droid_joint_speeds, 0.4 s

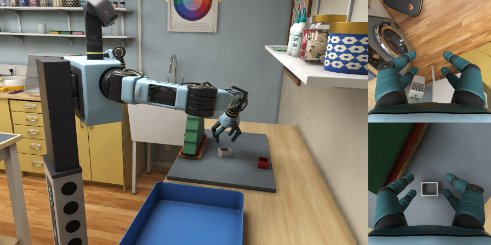R joints 85 62 -93 93 105 -66 41, 522 -246 978, 11 40 -91, 97 -25 1, 57, tips 18 -37 131, 19 36 131, -19 36 131, -19 -37 131. L joints 121 105 -103 131 96 -109 -45, 303 399 1081, -1 0 -100, -30 95 0, 50, tips 19 33 131, 19 -33 131, -19 -33 131, -19 33 131. Torso joints 745. Base. Camera -294 -1159 1417, 53 80 -30, 84 -54 2

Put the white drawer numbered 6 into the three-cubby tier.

[0.26, -0.10, -0.25, 0.13, -0.38, -0.04, 1.13, 0.83, 0.000, 0.058, -0.013, 0.000, -0.078, -0.020, 0.000, -0.079, -0.020, 0.000, 0.081, -0.020, 0.01, -0.01, 0.01, -0.01, 0.01, -0.01, 0.00, 0.56, 0.000, 0.000, 0.000, 0.000, 0.000, 0.000, 0.000, 0.000, 0.000, 0.000, 0.000, 0.000, -0.006, 0.000, 0.000, 0.000]
